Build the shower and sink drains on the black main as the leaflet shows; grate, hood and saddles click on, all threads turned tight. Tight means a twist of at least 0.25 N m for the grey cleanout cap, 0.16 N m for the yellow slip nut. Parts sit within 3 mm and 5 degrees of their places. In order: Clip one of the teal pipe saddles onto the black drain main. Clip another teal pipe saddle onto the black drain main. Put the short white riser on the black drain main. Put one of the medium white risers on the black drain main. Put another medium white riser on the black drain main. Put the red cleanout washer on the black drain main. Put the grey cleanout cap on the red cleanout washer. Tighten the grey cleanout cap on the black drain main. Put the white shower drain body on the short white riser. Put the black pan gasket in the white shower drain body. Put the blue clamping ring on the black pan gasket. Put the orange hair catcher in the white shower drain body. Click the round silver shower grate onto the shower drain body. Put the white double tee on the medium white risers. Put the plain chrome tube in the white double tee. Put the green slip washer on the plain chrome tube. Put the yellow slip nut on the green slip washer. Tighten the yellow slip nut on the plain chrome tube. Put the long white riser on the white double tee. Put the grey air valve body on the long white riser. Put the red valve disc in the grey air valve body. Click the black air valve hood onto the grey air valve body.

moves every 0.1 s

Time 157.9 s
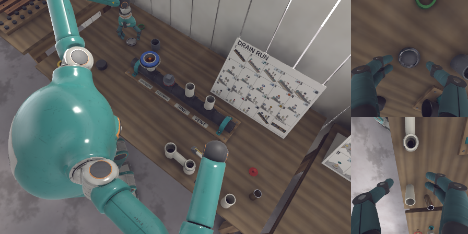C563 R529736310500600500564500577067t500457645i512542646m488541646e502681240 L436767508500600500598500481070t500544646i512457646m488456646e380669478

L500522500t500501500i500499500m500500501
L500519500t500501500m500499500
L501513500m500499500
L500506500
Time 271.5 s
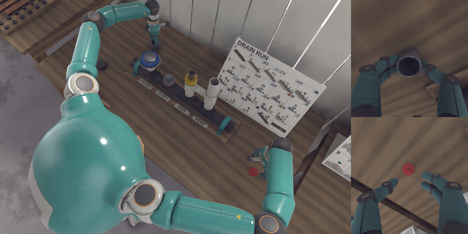C563 R587758322500600500487500599050t500466645i512533646m488533647e558676257 L471768500500600500527500404043t500530645i512471646m488470646e414692455

Lt500459478i500532487m500533487
Lt500459478i500532487m500533487
Lt500459479i500534487m500535487
hold
hold
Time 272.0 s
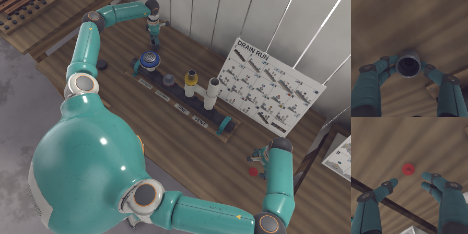C563 R587758322500600500487500599050t500466645i512533646m488533647e558676257 L471768500500600500527500404040t500528644i512471646m488470646e414692455

L500488500
L500475500
L501459498
L502450495
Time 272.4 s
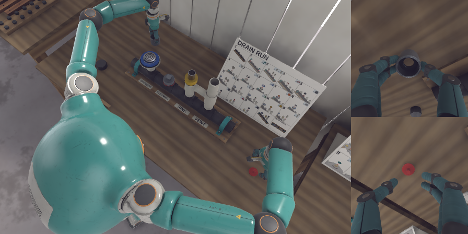C563 R587758322500600500487500599050t500466645i512533646m488533647e558676257 L472755499500600500527500404040t500528644i512471646m488470646e413688455

L507446487
L512450477
L517458467
L521466460e504485498
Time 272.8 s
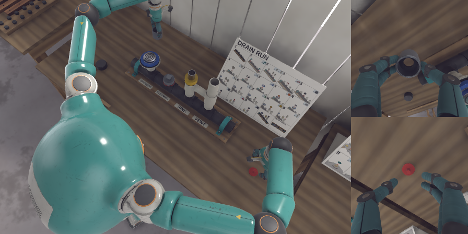C563 R587758322500600500487500599050t500466645i512533646m488533647e558676257 L478735488500600501527501404040t500528644i512471646m488470646e411681454

L525471456
L525474454499500500500
L526476453
L525476454
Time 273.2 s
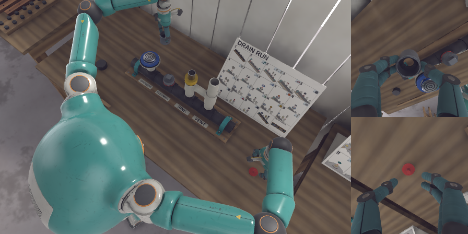C563 R587758322500600500487500599050t500466645i512533646m488533647e558676257 L489723468500600500527500404040t500528644i512471646m488470646e415677453

L525476453
L525476454
L526475453e528487494
Re500496503 L525475453
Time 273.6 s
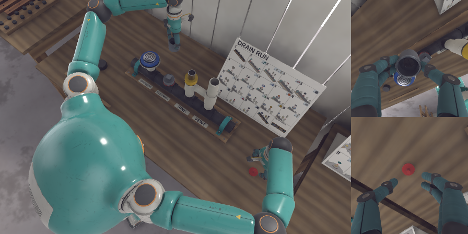C563 R587758322500600500487500599050t500466645i512533646m488533647e558676257 L500713448500600500527500404040t500528644i512471646m488470646e426673452

L525475453
L525476454
L526476453e535481484
L526475452e533476480
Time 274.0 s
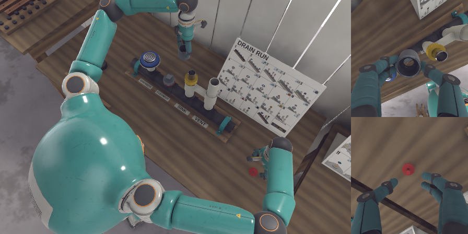C563 R587758322500600500487500599050t500466645i512533646m488533647e557675257 L509704430500600500527500404040t500528644i512471646m488470646e440666447

L525475453e531474477
L525476453e532476474
L525475453e531474470
L525477454e530476467
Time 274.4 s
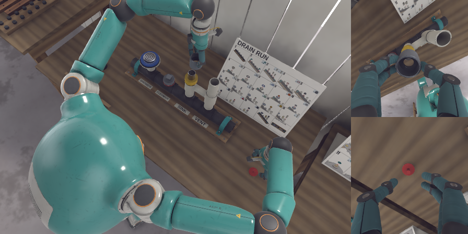C563 R587758322500600500487500599050t500466645i512533646m488533647e558675257 L522691407500600500527500404040t500528644i512471646m488470646e453655435

L525481453e530482466
L524489456e530490468
L517502468e521498480
L509513482e511504493
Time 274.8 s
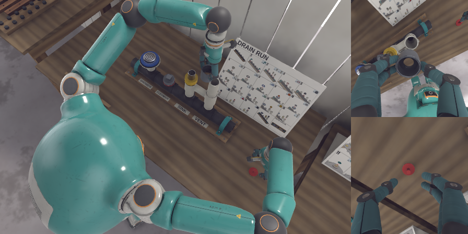C563 R587758322500600500487500599050t500466645i512533646m488533647e557675257 L530689390500600500527500404040t500528644i512471646m488470646e465650422

L503513495e504505500
hold
L500499500
hold
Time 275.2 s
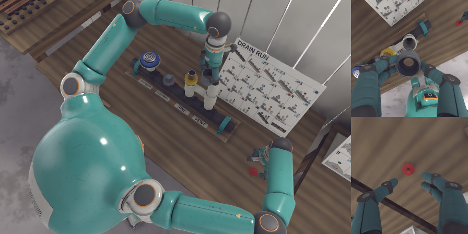C563 R587758322500600500487500599050t500466645i512533646m488533647e557675257 L531691390500600500527500404040t500528644i512471646m488470646e466651422

hold
hold
L510503503501500501500
L519506505
L519509505501500501500
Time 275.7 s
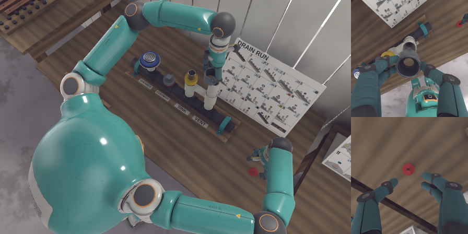C563 R587758322500600500487500599050t500466645i512533646m488533647e557675257 L533692390500600501527501404040t500528644i512471646m488470646e469652420

L514509504
L508509503
L503510501
L501511500t500460480i500535486m500536486
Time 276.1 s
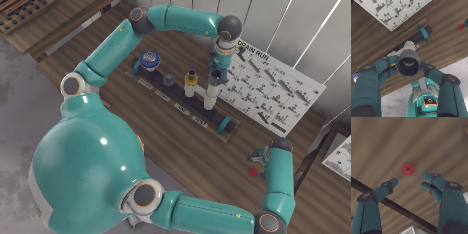C563 R587758322500600500487500599050t500466645i512533646m488533647e557675257 L539697392499600501527501404040t500528644i512471646m488470646e472655418

L500511500
L499512500
L499513499
L499514499
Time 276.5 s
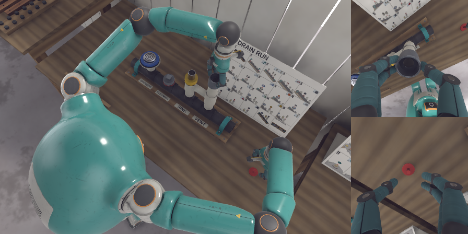C563 R587758322500600500487500599050t500466645i512533646m488533647e557675257 L538702392499600501527502404040t500528644i512471646m488470646e472657420

L500514500
L501514501
L501513501500500501500t500459479i500534487m500534487
L501509501
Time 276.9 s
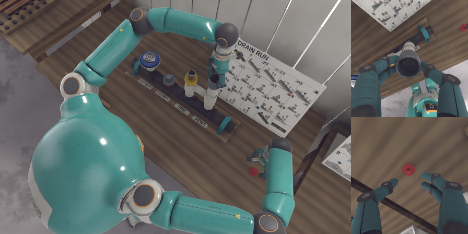C563 R586758322500600500487500599050t500466645i512533646m488533647e558675257 L538702391500600502527502404040t500528644i512471646m488470646e472657421

L500504501
L500504501
hold
hold
L501503501t500477492i500518495m500518495
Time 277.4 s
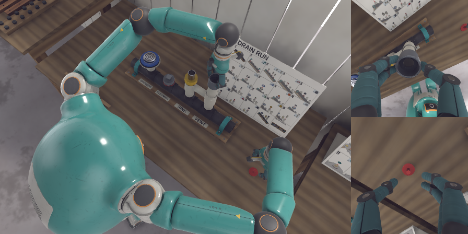C563 R587758322500600500487500599050t500466645i512533646m488533647e558675257 L538702391500600502527502404040t500528644i512471646m488470646e472657420

Lt500499500i500501500m500501500
L500502500t500501500i500499500m500499500
L500499500t500502500i500498500m500498500
L500489500t500503500i500497500m500497500
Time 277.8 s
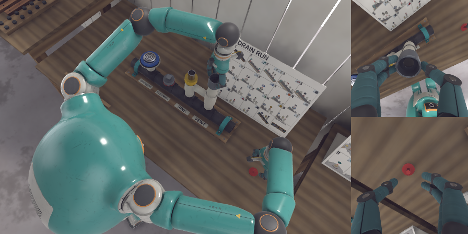C563 R587758322500600500487500599050t500466645i512533646m488533647e557675257 L538701392499600502527502404046t500531644i512468646m488468646e472657420

L500478500t500506500i500494500m500494500
L500472500t500507501
R500500500 L500475500m500497501
L500484500
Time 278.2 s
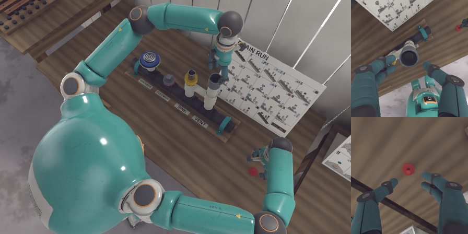C563 R587758322500600500487500599050t500466645i512533646m488533647e557675257 L538691392499600502527502404058t500538645i512463646m488462646e472653417

hold
L500500500
hold
Rt500509500i500491500m500512500
Rt500513500i500486500m500515500
Ri500488500
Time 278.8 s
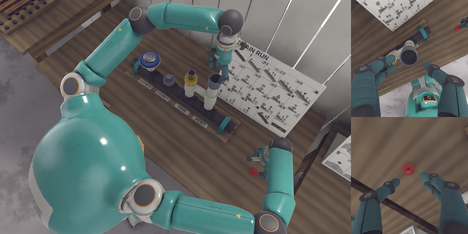C563 R587758322500600500487500599043t500474645i512526646m488541647e558675257 L538690392499600502527502404058t500538645i512463646m488463647e472653416

hold
hold
hold
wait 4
R500500500500504500500 L496490502
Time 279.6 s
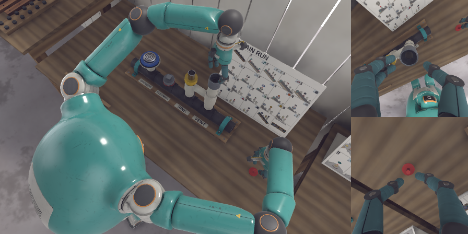C563 R587758322500600500487500599037t500479645i512519646m488547647e558675257 L538690392499600502527502404058t500538645i512463646m488463647e472653416

R500500500500509500500 L489482505
R500500500500512500500 L474491514e477491520
R500500501500513500500 L459507523
R500500502500512500500 L452517528
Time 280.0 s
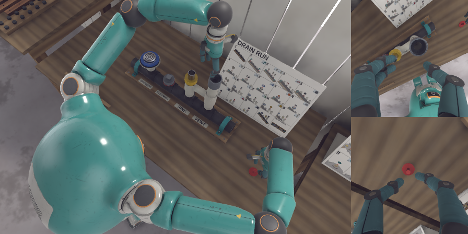C563 R587758322500600500503500600037t500479645i512519646m488547647e558675257 L528687397500600502527502404058t500538645i512463646m488463647e462650425

R500500501500510500500 L450521528
R500500500500506500500 L450521526
L450521526
L450521527e449511525
